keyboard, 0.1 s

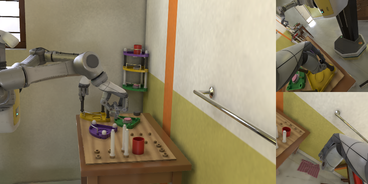R -71 383 1278, 0 100 1, 98 0 20, 0, tips 22 48 87, 19 51 134, 6 47 80, -11 43 72. L -331 534 2137, 0 100 -2, 7 2 100, 2, tips 17 -39 134, 22 -66 136, 7 -48 68, -11 -46 60. Base. Camera 663, 1 22 98, 100 -3 0

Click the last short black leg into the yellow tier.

L> x2 thumb -1 3 2 index 0 -2 1
